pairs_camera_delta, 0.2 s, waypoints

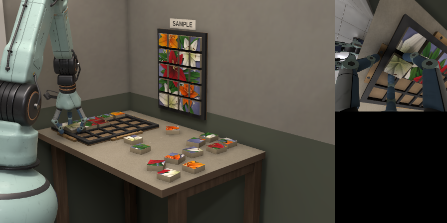R -362 60 1785, -2 90 43, 76 -26 59, 57, tips 0 -37 146, 34 18 147, -29 17 145. Base. Camera 542, -1 -97 -26

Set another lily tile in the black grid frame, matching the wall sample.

position x=+0 y=+2 z=+0 rotation rx=-0.1 ry=-0.1 rz=+0.3 grip=+12 thumb thumb_x=+0 thumb_y=-4 thumb_z=+0 index index_x=+3 index_y=+4 index_z=+0 middle middle_x=-9 middle_y=+5 middle_z=+2 | base forward=+0 left=+0 turn_left=+0.0
